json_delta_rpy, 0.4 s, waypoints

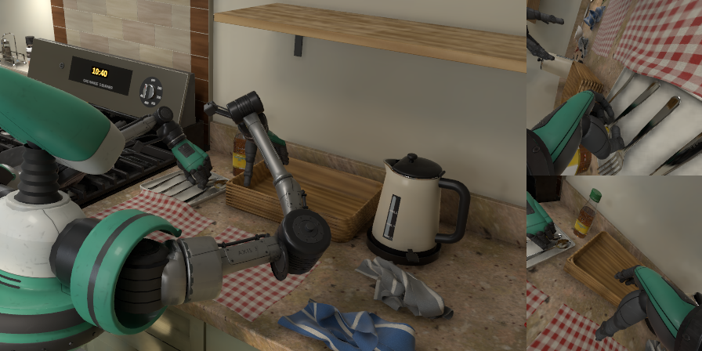R 585 -145 1076, 0 0 -100, 100 0 0, 96, tips 15 -12 123, 21 106 124, 4 106 125, -13 107 122, -28 104 102. L 695 112 925, 33 -12 -93, 34 94 0, 9, tips 17 -30 106, 18 -64 107, 6 -43 74, -10 -40 66, -22 -39 60. Base. Camera -503 -729 1638, 80 42 -42, 48 -87 4

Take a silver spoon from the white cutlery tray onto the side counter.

{"right": {"position": {"x": 0.0, "y": -0.2, "z": 0.0}}, "left": {"position": {"x": 1.0, "y": -0.4, "z": -0.7}, "grip": 0.08, "thumb": {"thumb_x": -0.1, "thumb_y": -2.5, "thumb_z": 0.0}, "index": {"index_x": 0.0, "index_y": 2.0, "index_z": 0.0}, "middle": {"middle_x": 0.0, "middle_y": 0.0, "middle_z": 0.1}, "ring": {"ring_x": 0.2, "ring_y": -0.1, "ring_z": -0.4}, "little": {"little_x": 0.3, "little_y": 0.0, "little_z": 0.0}}, "base": {"forward": -0.1, "left": 0.2, "turn_left": 0.0}}
